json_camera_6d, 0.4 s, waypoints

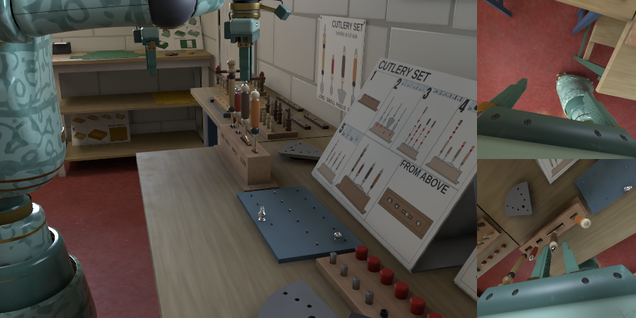R 17 -190 1068, 1 94 34, -18 33 -93, 23. L -258 -268 1422, 1 94 33, 24 32 -92, 110. Base. Camera 402, -1 -94 -33
{"right": {"position": [0.017, -0.190, 1.068], "rotation": [0.984, 0.048, -0.171, -0.177, 0.335, -0.926], "gripper": 0.023}, "left": {"position": [-0.258, -0.268, 1.422], "rotation": [0.970, -0.087, 0.226, 0.242, 0.317, -0.917], "gripper": 0.110}, "base": [0.000, 0.000, 0.000]}

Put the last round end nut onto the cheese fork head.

{"right": {"position": [0.064, -0.145, 0.925], "rotation": [0.970, 0.067, -0.233, -0.242, 0.321, -0.916], "gripper": 0.023}, "left": {"position": [-0.258, -0.268, 1.421], "rotation": [0.970, -0.088, 0.226, 0.242, 0.317, -0.917], "gripper": 0.110}, "base": [0.000, 0.000, 0.000]}
